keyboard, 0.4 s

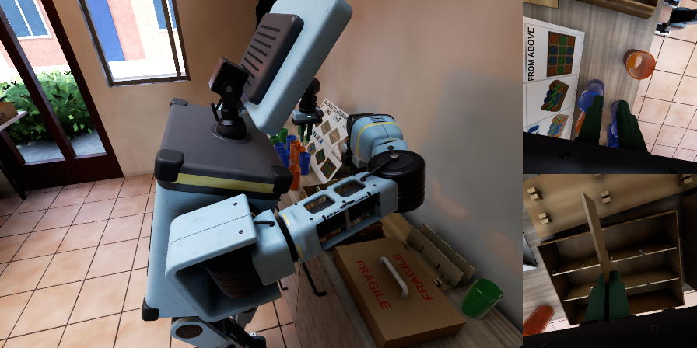R 300 514 710, 6 100 2, 18 1 -98, 2. L 170 472 965, 0 100 0, -98 0 -19, 18. Base. Camera 689, -2 56 83, 100 3 0

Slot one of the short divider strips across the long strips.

R> a32 f28 s5 l2 x2
